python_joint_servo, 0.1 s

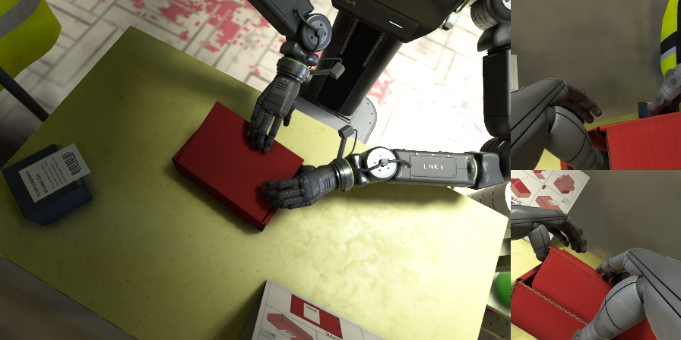R joints 119 26 -129 135 29 -75 135, 478 -46 114, 39 18 -90, 92 -7 38, 81, tips 12 -10 103, 18 89 104, 3 88 105, -10 90 102, -24 88 86. L joints 54 42 -71 108 -15 -18 116, 565 0 106, 31 -80 -51, -80 8 -60, 47, tips 13 -7 104, 18 -66 105, 2 -67 106, -10 -71 102, -23 -69 92. Torso joints 578. Base. Camera 786 30 730, -33 -11 -94, -51 86 8
right.servo_j([2.083, 0.453, -2.245, 2.360, 0.502, -1.313, 2.361])
right.gripper.move(0.081)
right.move_thumb(0.012, -0.010, 0.103)
right.move_index(0.018, 0.089, 0.104)
right.move_middle(0.003, 0.088, 0.105)
right.move_ring(-0.010, 0.090, 0.102)
right.move_little(-0.024, 0.088, 0.086)
left.servo_j([0.938, 0.741, -1.247, 1.881, -0.258, -0.308, 2.023])
left.gripper.move(0.047)
left.move_thumb(0.013, -0.007, 0.104)
left.move_index(0.018, -0.066, 0.105)
left.move_middle(0.002, -0.067, 0.106)
left.move_ring(-0.010, -0.071, 0.102)
left.move_little(-0.023, -0.069, 0.092)
torso.move(0.578)
base.move(0.000, 0.000, 0.000)

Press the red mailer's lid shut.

right.servo_j([2.082, 0.453, -2.245, 2.360, 0.502, -1.312, 2.361])
right.move_thumb(0.012, -0.011, 0.104)
right.move_middle(0.004, 0.087, 0.105)
right.move_little(-0.023, 0.088, 0.086)
left.servo_j([0.936, 0.747, -1.244, 1.883, -0.258, -0.303, 2.025])
left.gripper.move(0.046)
left.move_thumb(0.016, -0.008, 0.104)
left.move_middle(0.003, -0.065, 0.106)
left.move_ring(-0.010, -0.066, 0.102)
left.move_little(-0.024, -0.068, 0.092)
